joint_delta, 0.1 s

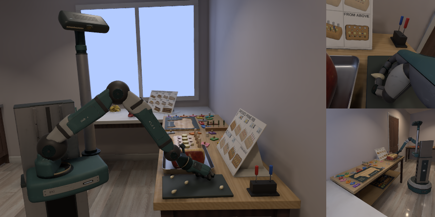R joints -70 47 101 -17 49, 252 633 8, -31 48 -82, 84 54 0, 3, tips 19 33 106, 19 58 107, 6 43 69. Torso joints 605. Base. Camera 1061 -60 559, -85 49 -19, 51 86 -3

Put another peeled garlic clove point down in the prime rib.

R499490506501494498t500502499i500497499m500500499 B500500500
